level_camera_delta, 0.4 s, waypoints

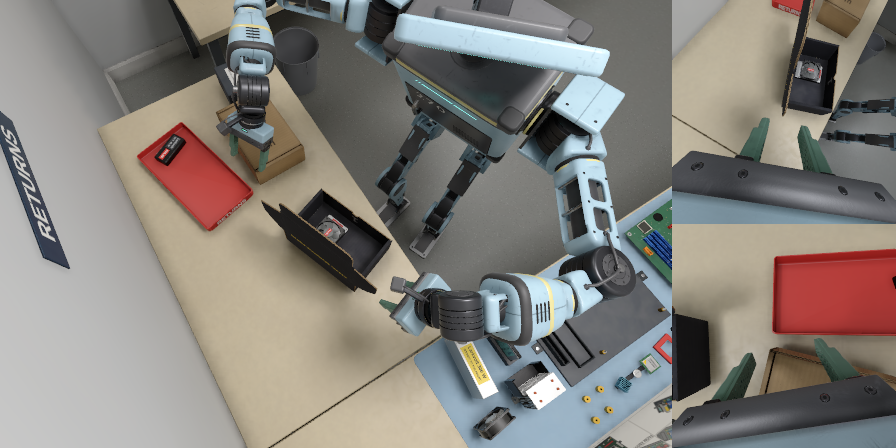R -237 1021 573, -21 91 -36, -85 1 52, 82. L 119 883 175, -41 85 33, 64 1 77, 40. Base. Camera 1958, 0 94 35, 100 0 0

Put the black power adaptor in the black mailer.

R360503569497497501500 L500500500 B500500500
